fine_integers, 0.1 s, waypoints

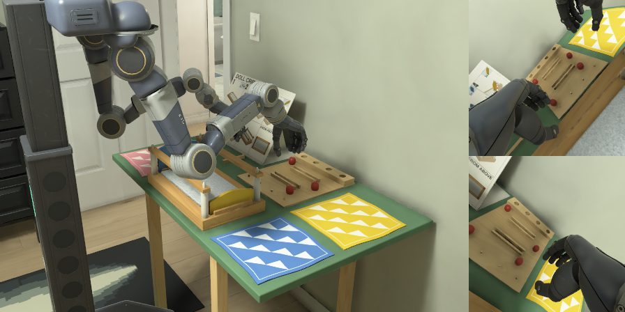R 569 -133 189, 0 0 -100, 98 20 0, 42, tips 15 19 124, 21 75 126, 4 76 125, -13 76 121, -28 78 109. L 471 70 178, 0 0 -100, -98 21 0, 42, tips 15 -18 124, 21 -75 126, 4 -75 125, -13 -76 122, -27 -78 110. Base. Camera -228 -1321 783, 42 82 -40, 89 -46 0
56871,-13260,18924,-19893,-24295,7,4199,1488,1856,12384,2103,7509,12556,442,7599,12543,-1273,7623,12141,-2771,7775,10947,47122,7011,17847,-19682,24478,43,4181,1459,-1839,12444,2063,-7513,12565,382,-7527,12542,-1269,-7592,12188,-2726,-7845,10965,0,0,0

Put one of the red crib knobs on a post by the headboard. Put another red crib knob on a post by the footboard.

58343,-12181,17143,-21632,-22747,15,4215,1500,1828,12387,2106,7539,12558,441,7607,12547,-1201,7621,12140,-2770,7758,10948,50957,7647,17779,-19633,24461,-5,4266,1465,-1849,12446,2059,-7519,12563,387,-7501,12536,-1268,-7644,12194,-2715,-7843,10967,-1,5,3
